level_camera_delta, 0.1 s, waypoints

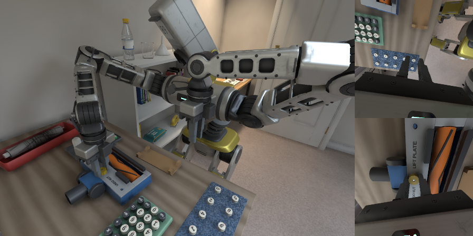R -236 430 433, 0 100 -1, 42 1 91, 24. L 63 293 442, 0 100 0, 63 0 78, 22. Base. Camera 483, 1 47 88, 100 -3 0

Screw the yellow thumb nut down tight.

R500500500500500500519 L500500500 B500500500
